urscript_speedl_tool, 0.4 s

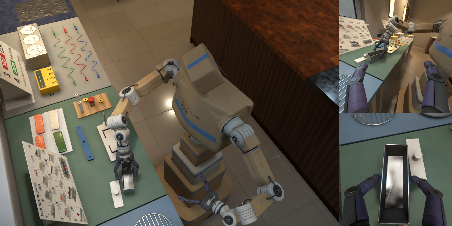R -181 1480 754, 9 83 -55, -99 0 -16, 71, tips 0 -44 146, 0 43 147. L 137 1337 633, -72 14 68, 66 -19 73, 126, tips 0 75 146, 0 -74 147. Base. Camera 1528, 2 78 62, 100 -3 0

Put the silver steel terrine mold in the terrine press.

speedl(in_tool([0.000, 0.000, 0.000, 0.00, 0.00, 0.00]), a=5) # right
rq_move(142) # right
set_thumb([0.000, 0.022, 0.000]) # right
set_index([0.000, -0.021, 0.000]) # right
speedl(in_tool([0.000, 0.000, 0.000, 0.00, 0.00, 0.00]), a=5) # left
rq_move(0) # left
set_thumb([0.000, 0.000, 0.000]) # left
set_index([0.000, 0.000, 0.000]) # left
set_base([0.000, 0.000, 0.000])
